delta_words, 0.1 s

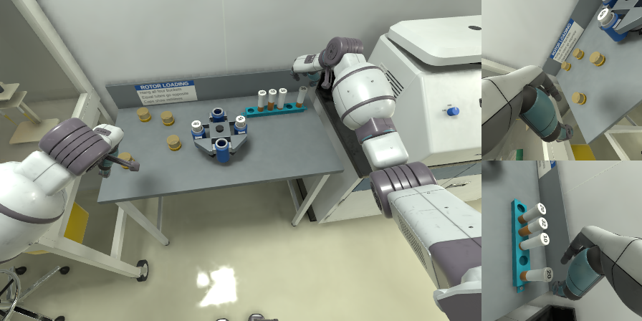R 270 578 802, 27 87 41, -83 -1 56, 27, tips 22 25 153, 22 91 155, 9 54 93. L -383 532 365, -42 91 -1, 6 1 -100, 41, tips 21 -16 153, 21 -100 155, 8 -55 93. Base. Camera 1499, 0 83 56, 100 0 0

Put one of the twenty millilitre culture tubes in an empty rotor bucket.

R down 28 near 1 tipaway 0 close 3t500502500i500497500m500499500 L right 0 close 1t500500501i500501500m500500500 B500500500
